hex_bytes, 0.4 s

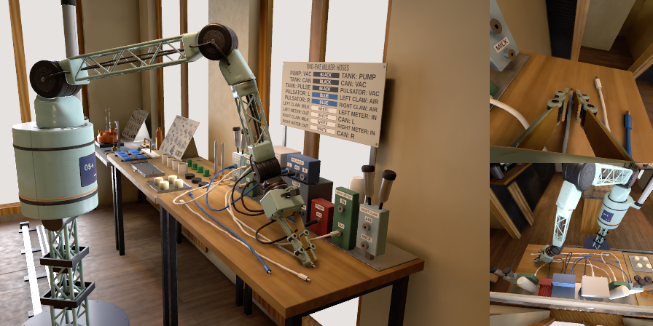R 220 610 1224, 40 71 -58, -83 0 -56, 13. Base. Camera 639, 1 24 97, 100 -2 0

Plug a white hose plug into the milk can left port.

8B89DC556761803892FFF800800800
